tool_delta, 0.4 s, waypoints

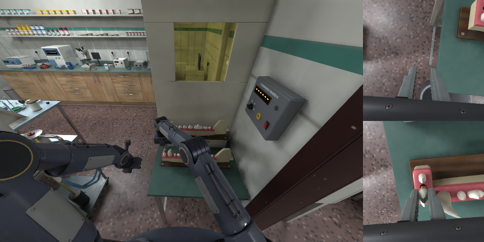R -114 660 532, 0 100 0, 100 0 -4, 15. L -256 617 369, 0 94 34, 100 0 0, 22. Base. Camera 789, 0 62 78, 100 0 0

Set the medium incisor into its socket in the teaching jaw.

R499500527500500500515 L500500500
